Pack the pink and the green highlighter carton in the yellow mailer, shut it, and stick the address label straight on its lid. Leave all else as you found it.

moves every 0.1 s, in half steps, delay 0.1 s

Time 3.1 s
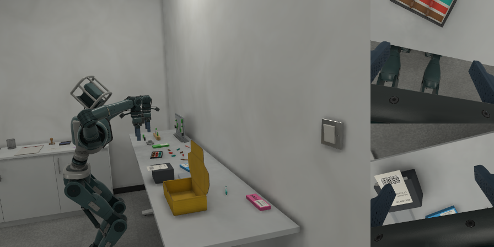C510 R424594668500600500474500597110e371553617 L428601750499600500525500403110e390556814

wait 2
R500500498502502500500
R502500494504506498500
R504502492504512498500
R505502490506516498500
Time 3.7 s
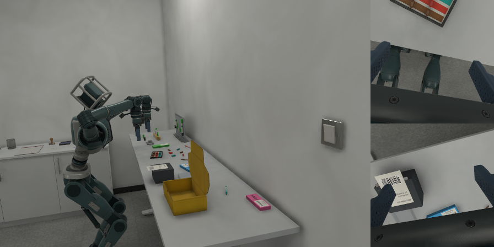C510 R424594668501600502478498597110e371554617 L428601750499600500525500403110e390556814

R507502486510518497500e487520487
R507504484512520497500e485524485
R509504485514524497500e489530483
R511506487516528499500e493538482
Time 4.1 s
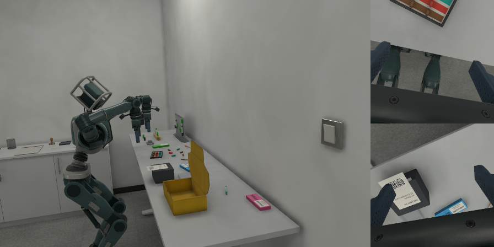C510 R426595665503599510492491599110e368559614 L428601750499600500525500403110e389556814

R513510487518530499500e495542484
R515514489518530499500e497544486
R516514495520530501500e503550486
R520514501522530503500e511554489
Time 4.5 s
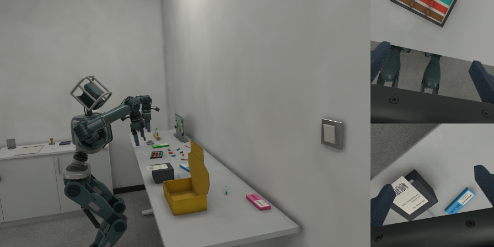C510 R429597662508597522514477596110e367568610 L428601750499600500525500403110e390556814

R524516507524530503500e513556491
R525516516524528505500e520556495
R529514524522526507500e530552500
R530512532521524509500e538548504
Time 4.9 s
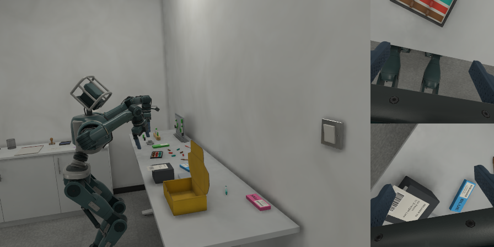C510 R434600664511592537536461585110e370580608 L428601750499600500525500403110e390556814

R532508540519522509500e543548511
R531506548517520511500e549540515 Le500498498
R527504554513518513500e553528517
R523502557509516517500e557518523
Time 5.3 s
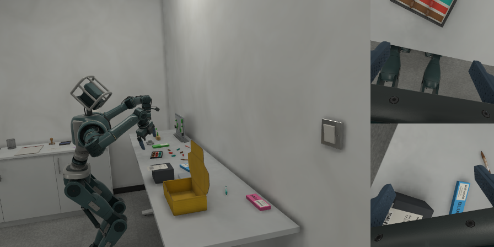C510 R441602673510587548552454572110e379590610 L428601750499600500525500403110e389556814

R515506555503512520500e554508527 Le498498502
R507506551497512520500e552498527
R501504548491510519500e550490527
R499502544487510519500e546480531 Le500500498
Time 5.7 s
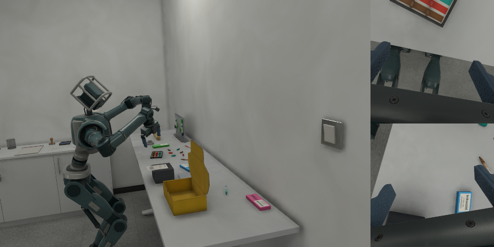C510 R443603685502588548565462566110e391593616 L428601750499600500525500403110e389556814

R500498540483512515500e542474531 Le500500498
R498494536481512513500e540468532
R498492530479512511500e534464530
R501492524478514507500e528456530
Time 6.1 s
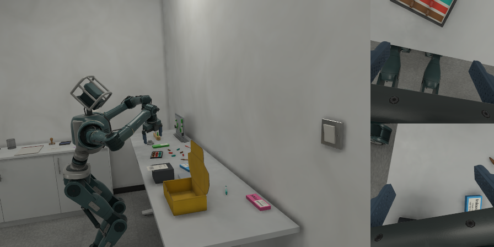C510 R443602693495593536575480563110e401587623 L428601750499600500525500403110e389555814

R501490518478514505500e522456527
R501486514478516503500e518456527
R502486508478516501500e513458523
R502486504480516499500e509460521
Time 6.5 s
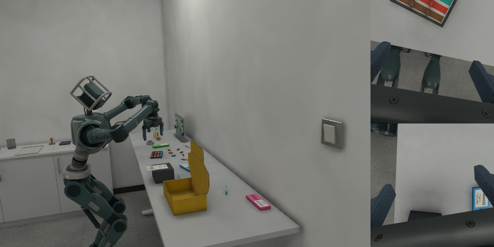C510 R443600697495598520582493556110e407577629 L428601750499600500525500403110e389556814

R502486502482514497500e505462518
R502488500482514497500e503466516
R502488498484512497500e501470514
R502488496488510497500e499474512
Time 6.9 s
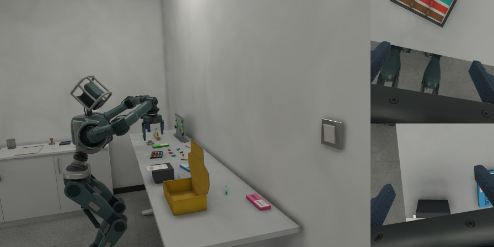C510 R444597697498600507588499548110e408569634 L428601750499600500525500403110e389556814

R502490496490508497500e498480508
R500494498494506498500
R500496498496504498500
hold
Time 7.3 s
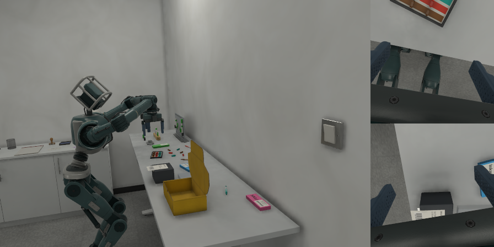C510 R444595697500600501591500542110e408565636 L428601750499600500525500403110e389556814

hold
R508494498504502498470 L503504512500500500470
R520484495508506496500 L506506528500498500500
R537468490514512493500 L511512555
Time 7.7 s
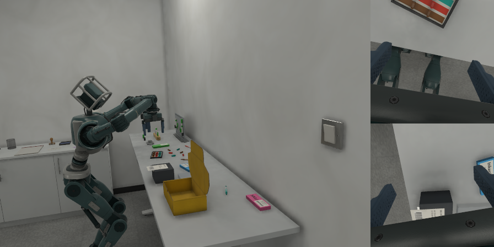C510 R445594696501600502591498541104e408564636 L428601752499600500525500403102e389556815

R551456487521516491500 L515516575500496500500
R561448484523518489500 L519520591
R567444482525520487500 L520522597500496500500
R567440482527520488500 L520524601500494500500
